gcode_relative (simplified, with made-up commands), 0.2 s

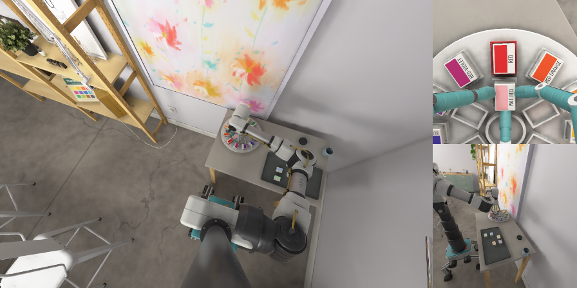R 533 39 35, 0 0 -100, 92 39 0, 25, tips 0 -19 199, 17 10 199, -15 10 199. Base. Camera 37 13 1129, 34 11 -93, 31 -95 0

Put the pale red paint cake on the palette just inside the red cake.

G91 G1 X0.1 Y0.2 Z-0.6 A0.0 B0.0 C0.0 S10.5
